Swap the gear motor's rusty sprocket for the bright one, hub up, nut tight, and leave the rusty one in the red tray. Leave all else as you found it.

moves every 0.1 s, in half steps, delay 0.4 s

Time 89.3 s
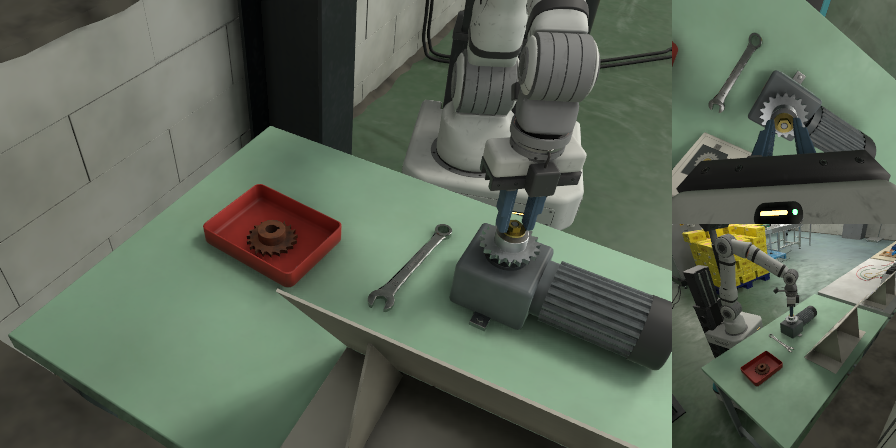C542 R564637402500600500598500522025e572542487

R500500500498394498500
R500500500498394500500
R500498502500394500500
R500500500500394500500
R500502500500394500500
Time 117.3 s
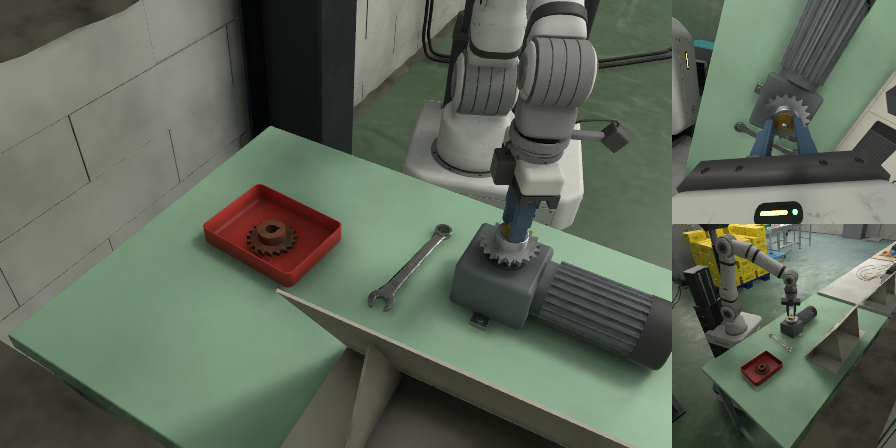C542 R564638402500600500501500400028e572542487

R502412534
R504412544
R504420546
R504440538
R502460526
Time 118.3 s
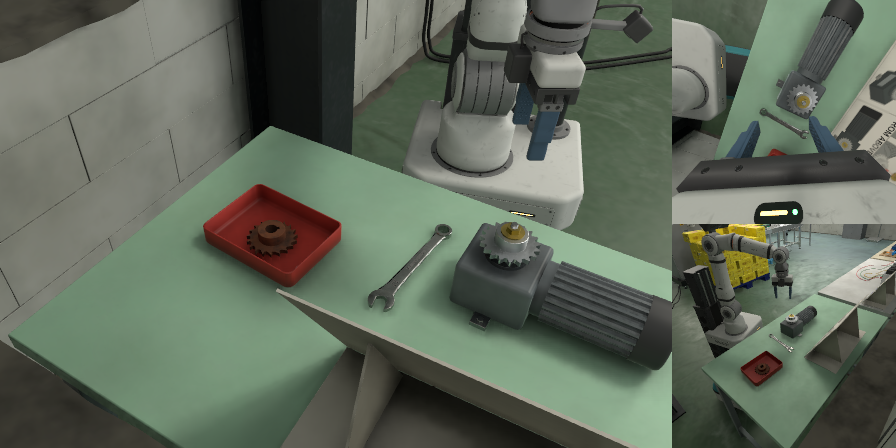C542 R565608415500600500501500400070e574540507

hold
hold
hold
hold
hold
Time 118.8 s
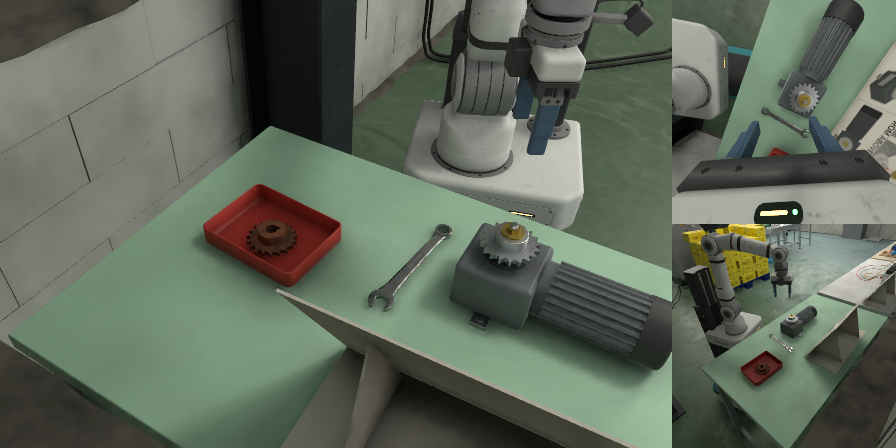C542 R565608415500600500501500400070e574540507

hold
hold
hold
hold
hold
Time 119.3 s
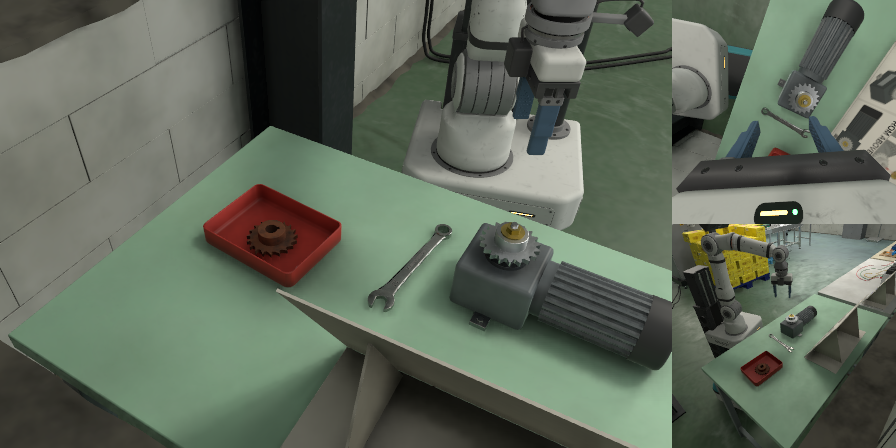C542 R565608415500600500501500400070e574540507

done
